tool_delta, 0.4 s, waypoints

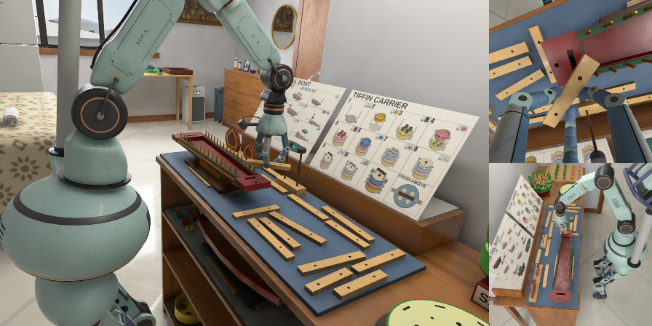R 98 348 983, 1 100 0, 30 0 95, 29, tips 0 -24 146, 19 11 146, -19 11 145. Base. Camera 501, 2 34 94, 100 -7 0

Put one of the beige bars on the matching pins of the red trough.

R565525490500501449485t500510496i498493498m501494498
